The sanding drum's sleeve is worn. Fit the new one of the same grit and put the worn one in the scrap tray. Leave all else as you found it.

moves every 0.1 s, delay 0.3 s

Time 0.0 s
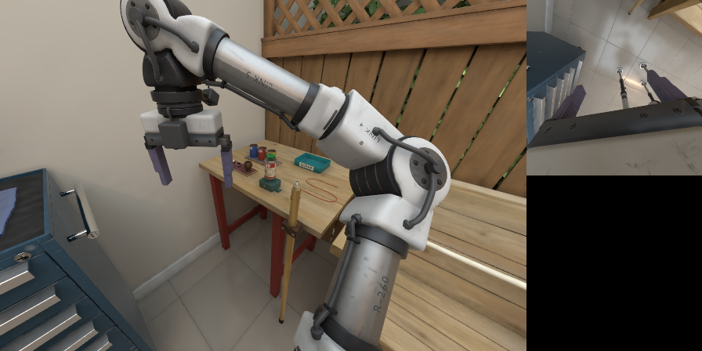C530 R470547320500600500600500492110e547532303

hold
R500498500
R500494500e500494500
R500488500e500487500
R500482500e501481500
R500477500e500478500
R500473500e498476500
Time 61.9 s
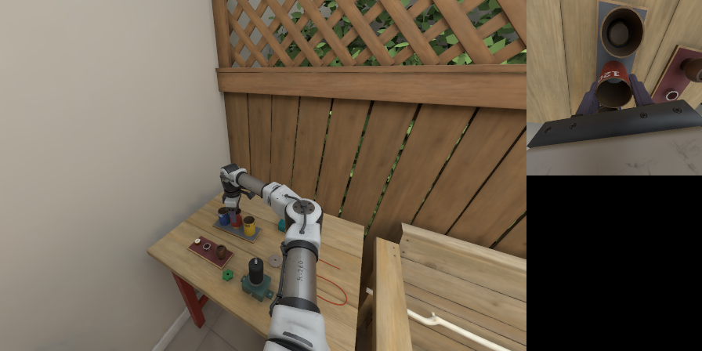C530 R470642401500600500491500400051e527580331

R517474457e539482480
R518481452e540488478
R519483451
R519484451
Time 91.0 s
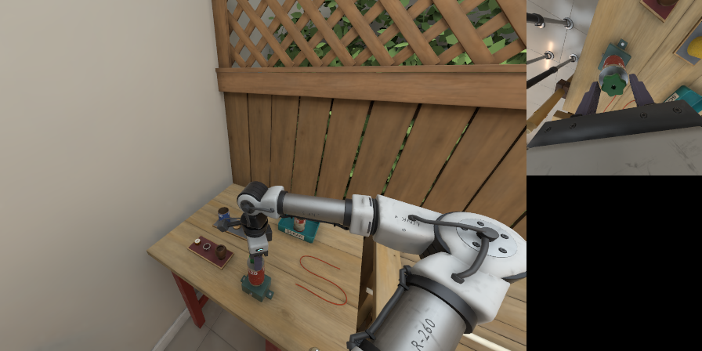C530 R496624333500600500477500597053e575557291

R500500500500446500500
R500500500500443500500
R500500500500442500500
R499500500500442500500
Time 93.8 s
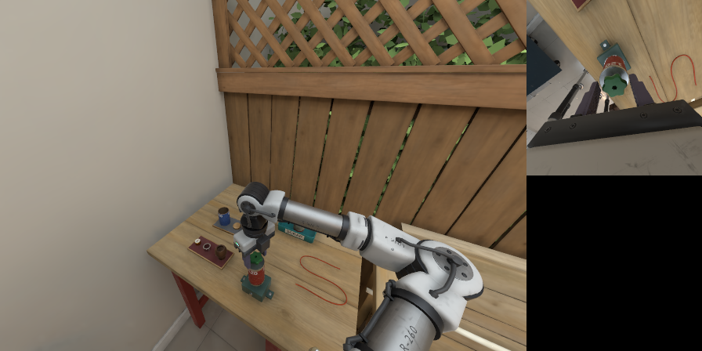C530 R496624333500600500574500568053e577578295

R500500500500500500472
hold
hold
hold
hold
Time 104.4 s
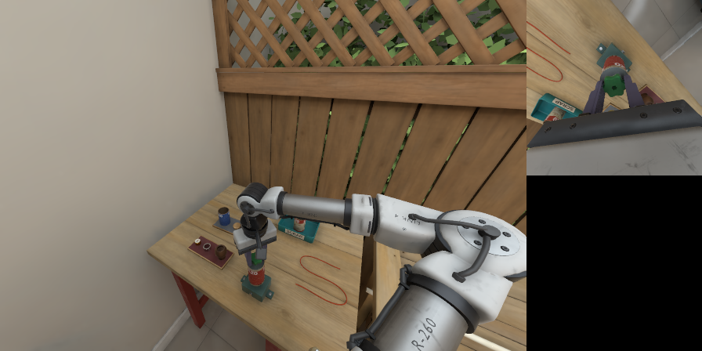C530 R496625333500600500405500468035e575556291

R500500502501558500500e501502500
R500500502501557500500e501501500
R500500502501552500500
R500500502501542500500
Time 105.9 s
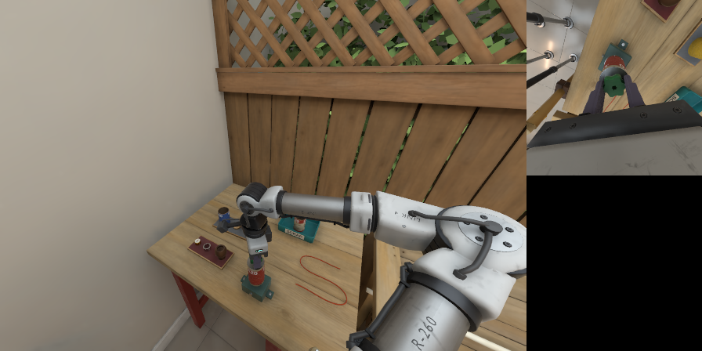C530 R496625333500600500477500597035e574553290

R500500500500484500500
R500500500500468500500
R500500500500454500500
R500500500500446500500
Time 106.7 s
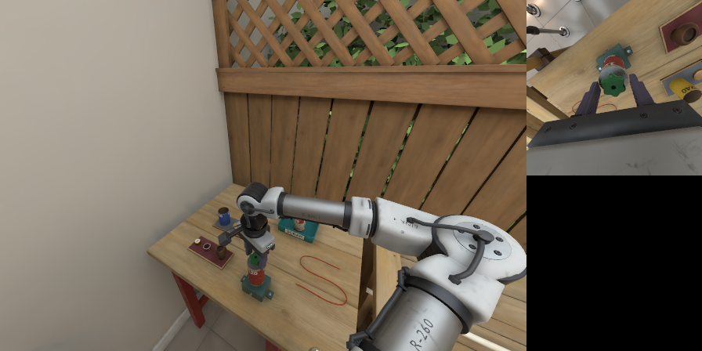C530 R496625333500600500425500566053e576560291

R500500500500442499500
R500500500500442500500
R500500499500442500500
R500500500500442500500e502519503
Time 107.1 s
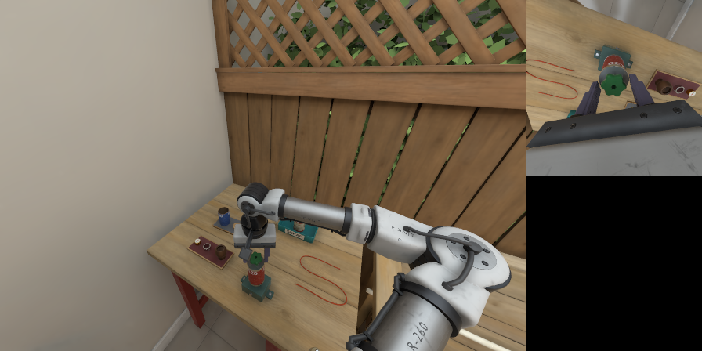C530 R496625333500600500401500488053e577567293

R500500500500442500500
R500501500500442500500
R500500500500442500500
R500500500500441500500
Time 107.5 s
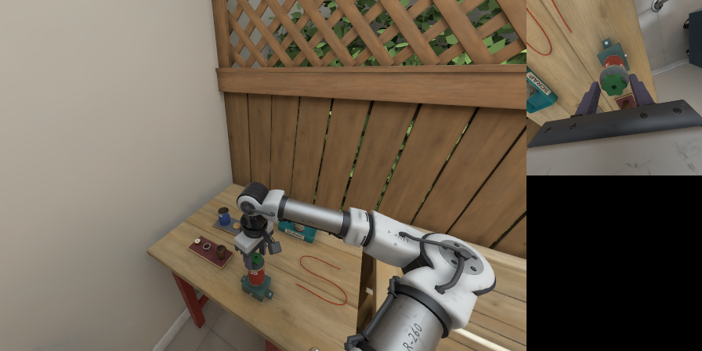C530 R496625333500600500443500418053e577573295

R500500500500442500500
R500500500500442500500e500493499
R500500500500442500500
R500500500500442500500
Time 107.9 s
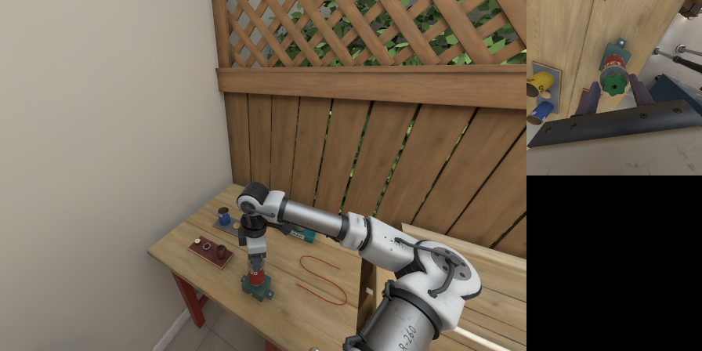C530 R496625333500600500524500403053e577579296

R500500500500442500500
R500500500500442500500e502495498
R500500500500442500500e501491498
R500500500500443500500
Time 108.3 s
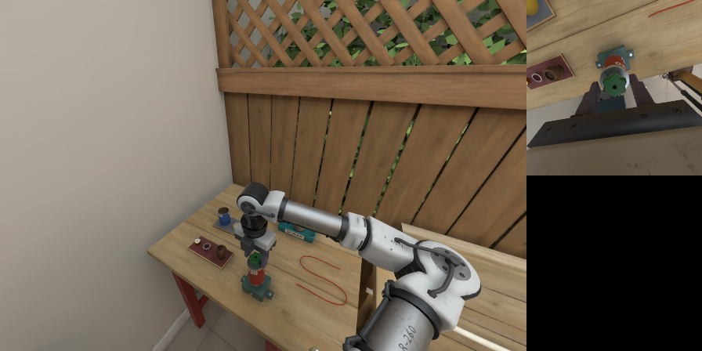C530 R496625333500600500588500453053e577579296

R500500500500448500500
R500500500500458500500
R500500500500475500500
hold
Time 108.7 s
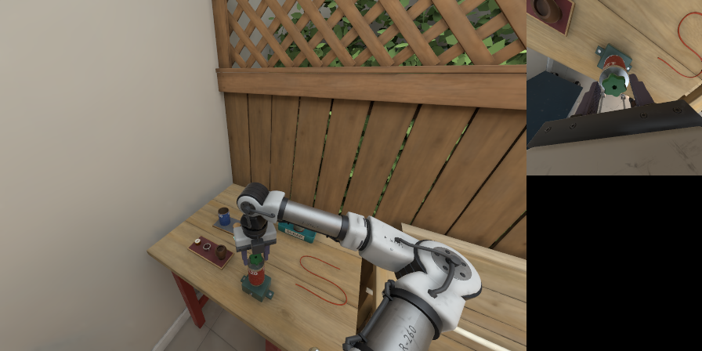C530 R496625333500600500594500535053e577579296

hold
R500500500500500500500
hold
R500500500500500500472
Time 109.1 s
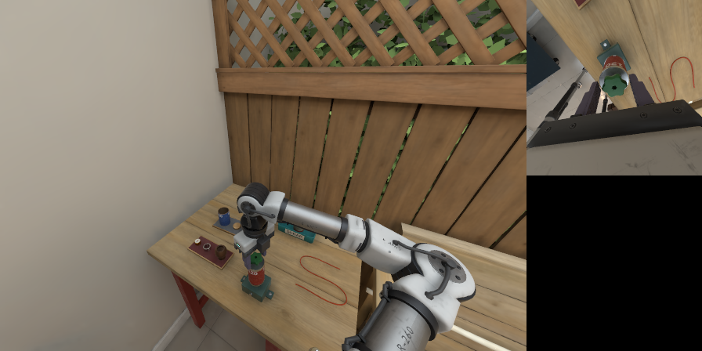C530 R496625333500600500573500569053e577581296

hold
hold
hold
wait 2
R500500500500503500500
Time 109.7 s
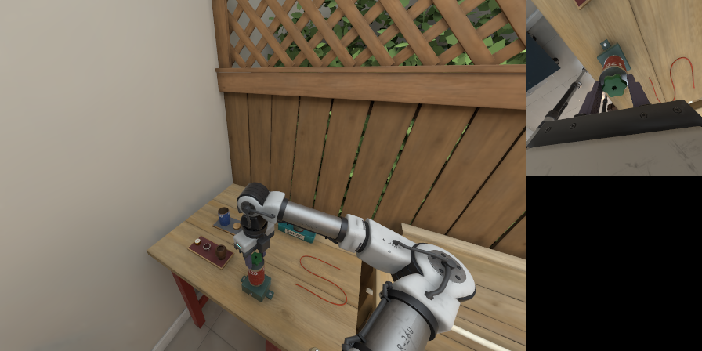C530 R496625333500600500573500569037e577581296

R500500500500517500500
R500500500500534500500
R500500500500548500500
R500500500500556500500
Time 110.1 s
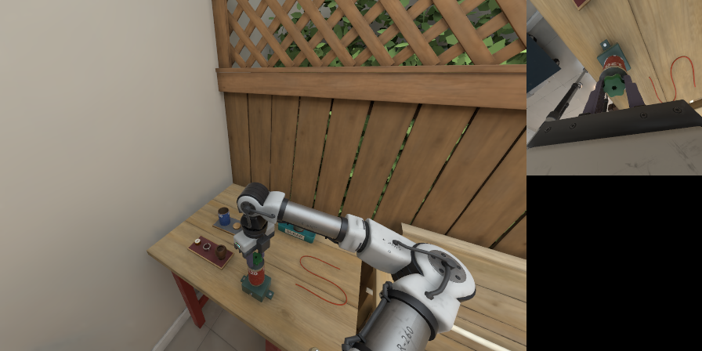C530 R496625333500600500575500566035e577581296

R500500500500560500500
R500500500500561500500
R499500500500561500500
R499500500500560500500
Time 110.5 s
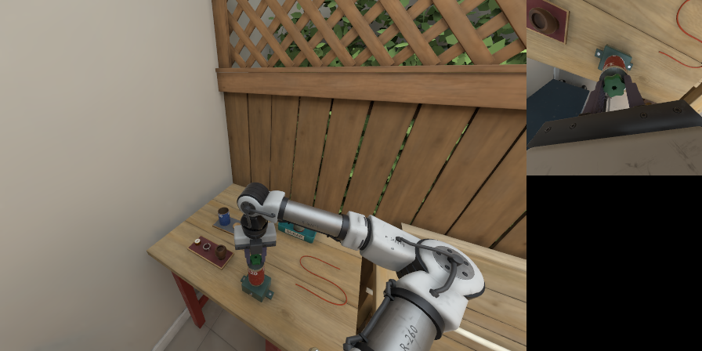C530 R496625333500600500599500511035e577577295

R499500500500560500500
R499500500500561500500
R499500500500561500500
R499500500500560500500
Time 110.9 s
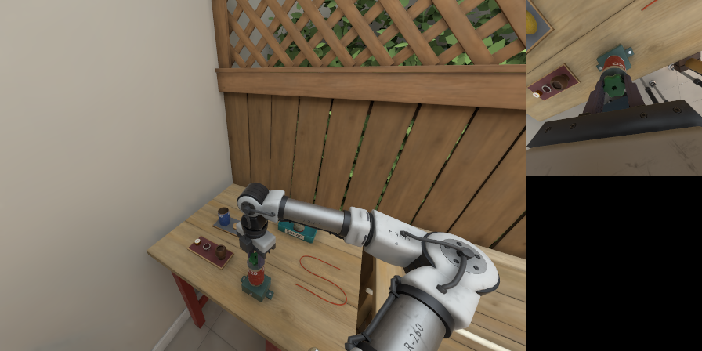C530 R496625333500600500564500423035e577571294

R498500501500560500500
R498500501500561500500
R499500501500561501500
R499500501500560501500
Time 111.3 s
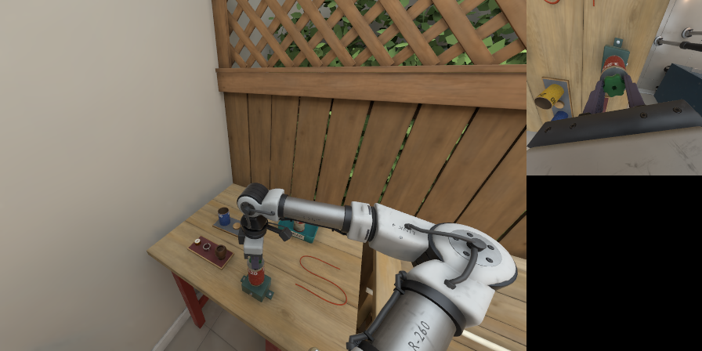C530 R496625333500600500482500402035e576564292

R499500502500553500500e497491499
R499500502500546501500e501505501
R499500502500537501500
R499500502500531500500
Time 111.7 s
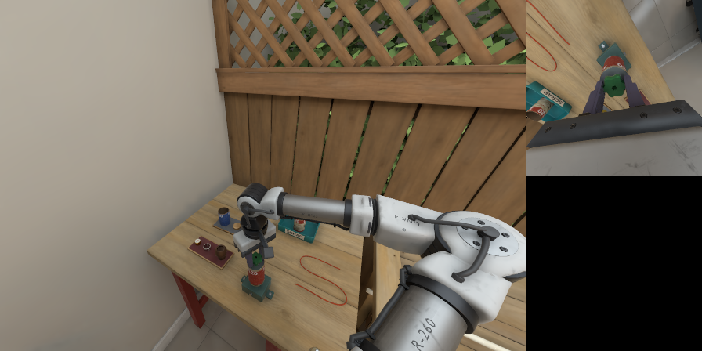C530 R496625333500600500413500450035e575556291

R499500502500528501500e498495499
R499500502501528501500e500505501
R499500502501528500500e503512503
R499500502501527500500
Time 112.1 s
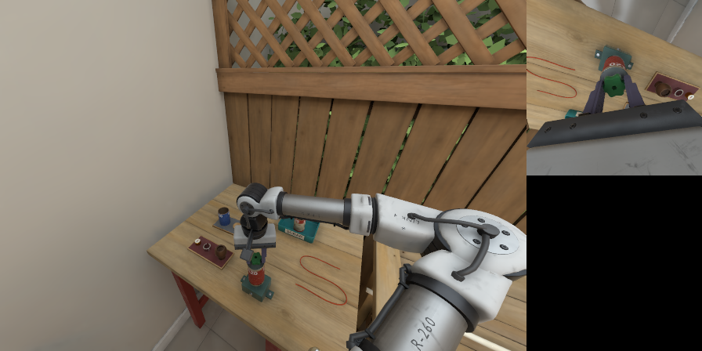C530 R496625333500600500400500499035e575555291

R500500502501519500500
hold
hold
R500500502500503500535
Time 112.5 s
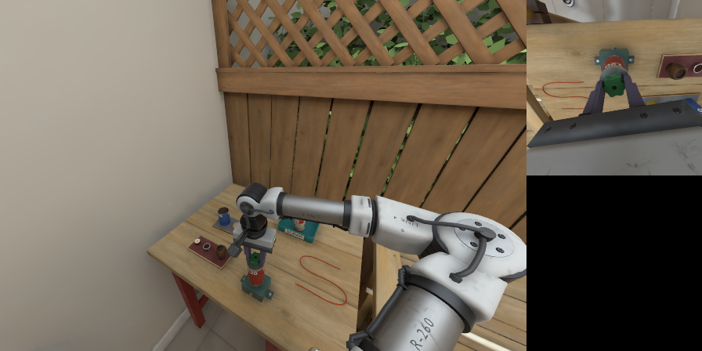C530 R496625333500600500406500535035e575557291

hold
hold
hold
R500500501
hold
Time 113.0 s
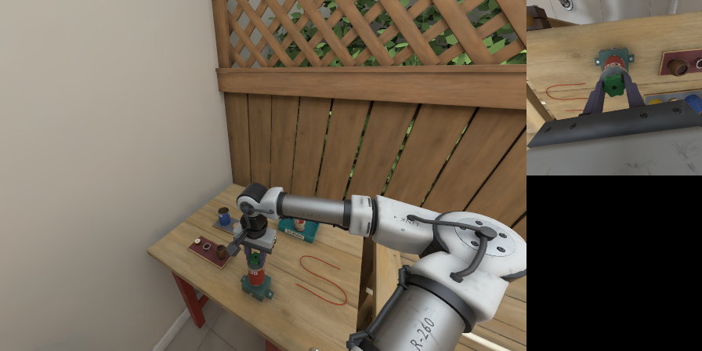C530 R496625333500600500407500537035e575557291

hold
hold
R500498500
R500489500
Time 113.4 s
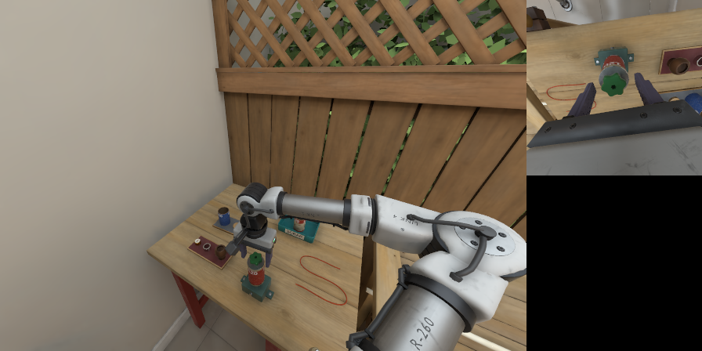C530 R496625333500600500408500538070e575556291

R500478500
R500470498e501496496
R500466495e505505497
R500464489500500501500e504503495
R501465485
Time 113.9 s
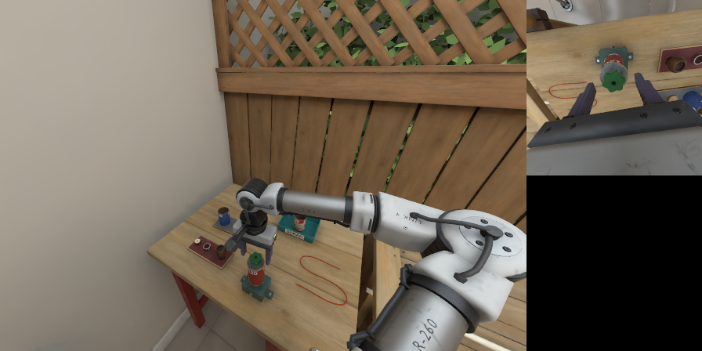C530 R496621333500600500408500539070e575554290

R501471484
R500479487
R500489493
hold
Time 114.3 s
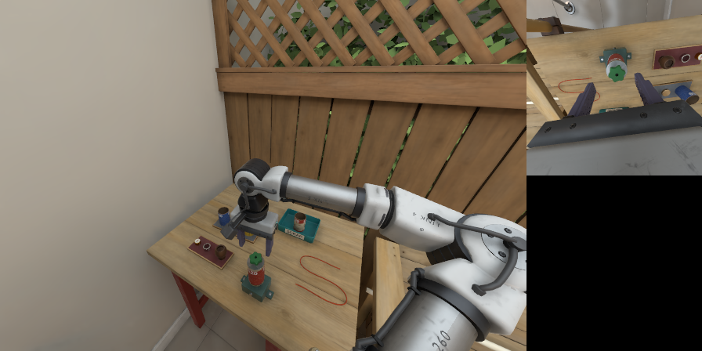C530 R496606329499600500408499539070e576554287

hold
R500500500
hold
hold
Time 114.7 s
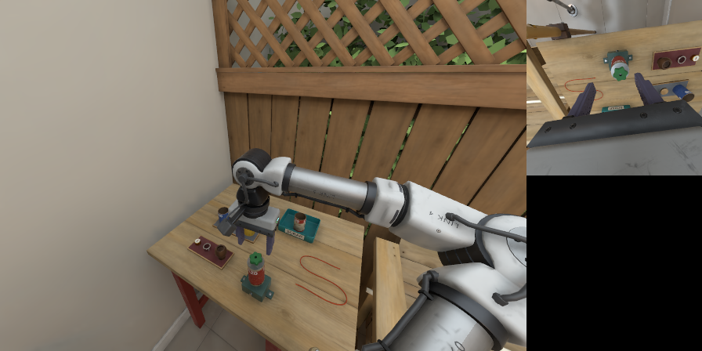C530 R496600326500600500408500539070e576551285

hold
hold
hold
hold
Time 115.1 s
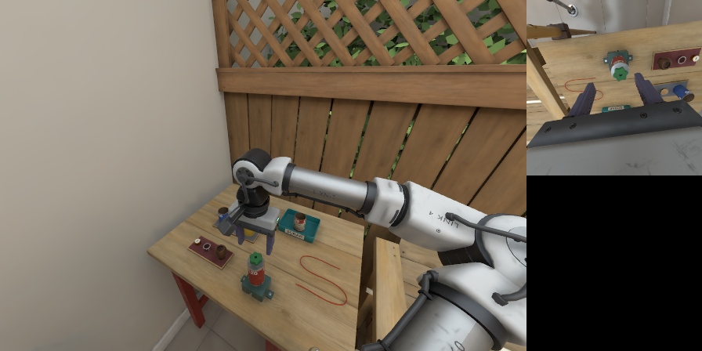C530 R496600326500600500408500539070e576551285

hold
hold
hold
hold
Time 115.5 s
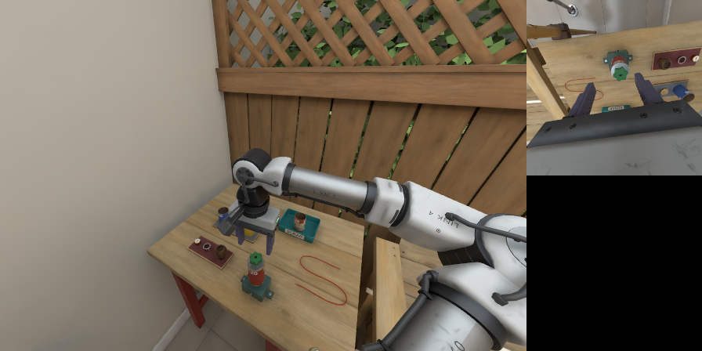C530 R496600326500600500408500539070e576551285

done
